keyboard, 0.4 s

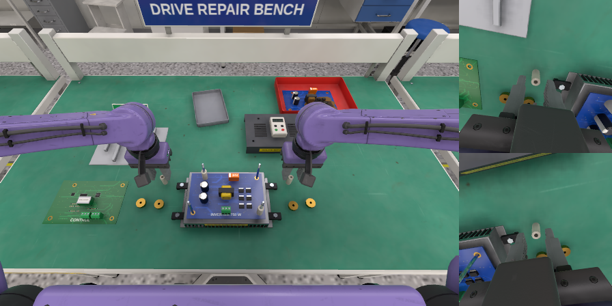R 179 518 283, 0 100 0, 100 0 -1, 32. L -196 518 282, 0 100 0, 100 0 0, 32. Base. Head 0 56. Camera 573, 0 82 57, 100 0 0

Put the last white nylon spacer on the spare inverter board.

R> f16 L> f16
